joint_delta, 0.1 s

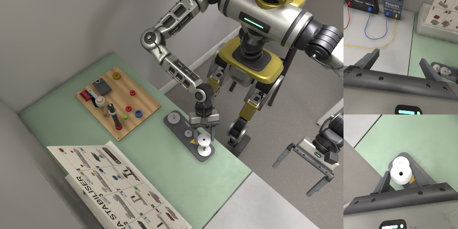R joints 63 19 -95 101 -140 57 45, 418 67 57, 35 40 -84, 75 -66 0, 57. L joints -22 68 30 128 -118 66 21, 428 383 246, 69 -6 -72, -10 -99 -1, 110. Torso joints 470. Base. Camera 824 224 1004, -38 -31 -87, -64 77 1

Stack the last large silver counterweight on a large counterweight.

R502474504461512492487489 B500500500
